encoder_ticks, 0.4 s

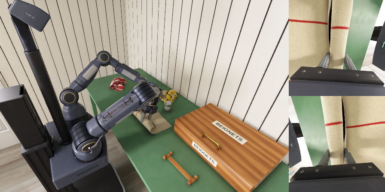R joints 0 58 22 78 -30 78 -54, 469 -80 50, -38 0 -92, 92 0 -38, 45. L joints -5 56 13 79 -23 76 -59, 468 90 49, -39 0 -92, -92 0 39, 45. Torso joints 488. Base. Camera 31 -784 794, 44 71 -55, 85 -53 -1
2043,2706,2303,2934,1705,2940,1435,45,1993,2683,2196,2941,1782,2915,1375,45,488,0,0,2048

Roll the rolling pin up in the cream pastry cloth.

2044,2814,2301,2768,1777,3154,1385,41,2008,2792,2201,2778,1845,3135,1333,40,488,0,0,2048
